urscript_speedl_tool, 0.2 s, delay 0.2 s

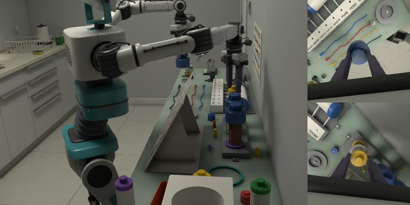R 320 464 1412, 0 100 0, 41 0 -91, 50. L 130 377 1811, 0 100 0, -66 0 -75, 47. Base. Camera 1444, -2 33 94, 100 7 0

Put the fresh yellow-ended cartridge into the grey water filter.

speedl(in_tool([0.002, -0.001, 0.035, 0.00, 0.00, 0.00]), a=5) # right
rq_move(113) # right
speedl(in_tool([0.000, 0.000, 0.000, 0.00, 0.00, 0.00]), a=5) # left
rq_move(187) # left
set_base([0.000, 0.000, 0.00])
